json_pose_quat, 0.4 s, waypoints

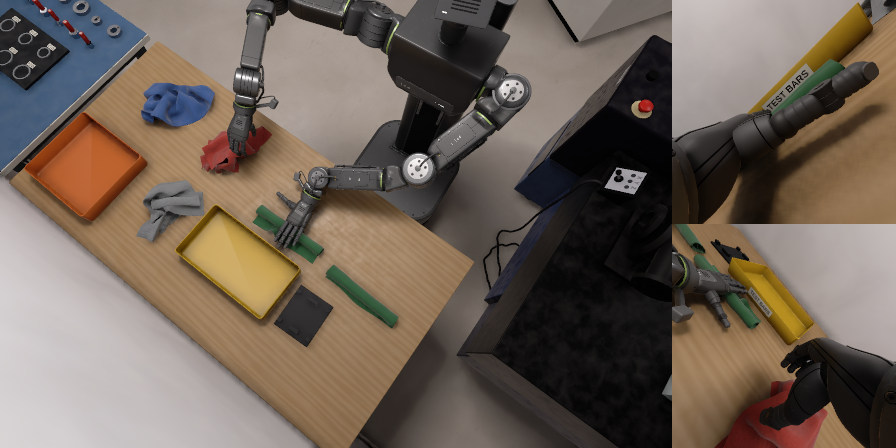R 518 -381 933, 0 0 -100, 99 17 0, 59, tips 13 4 104, 18 74 105, 4 75 106, -10 75 102, -23 76 91. L 643 -147 794, 40 1 -91, -92 0 -40, 81, tips 103 -3 28, 23 -122 80, 4 -129 85, -14 -122 82, -34 -105 70. Base. Camera 874 176 2095, -24 -16 -96, -55 84 0
{"right": {"position": [0.518, -0.381, 0.933], "rotation": [0.000, 0.644, 0.765, -0.001], "gripper": 0.059, "thumb": [0.013, 0.004, 0.104], "index": [0.018, 0.074, 0.105], "middle": [0.004, 0.075, 0.106], "ring": [-0.010, 0.075, 0.102], "little": [-0.023, 0.076, 0.091]}, "left": {"position": [0.643, -0.147, 0.794], "rotation": [0.149, -0.692, 0.692, -0.143], "gripper": 0.081, "thumb": [0.103, -0.003, 0.028], "index": [0.023, -0.122, 0.080], "middle": [0.004, -0.129, 0.085], "ring": [-0.014, -0.122, 0.082], "little": [-0.034, -0.105, 0.070]}, "base": [0.000, 0.000, 0.000]}

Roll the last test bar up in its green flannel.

{"right": {"position": [0.518, -0.380, 0.933], "thumb": [0.012, 0.003, 0.104], "index": [0.018, 0.075, 0.105], "little": [-0.023, 0.077, 0.092]}, "left": {"position": [0.645, -0.147, 0.802], "rotation": [0.146, -0.693, 0.691, -0.144], "index": [0.023, -0.122, 0.079], "middle": [0.003, -0.129, 0.086], "ring": [-0.015, -0.122, 0.082], "little": [-0.034, -0.104, 0.071]}}
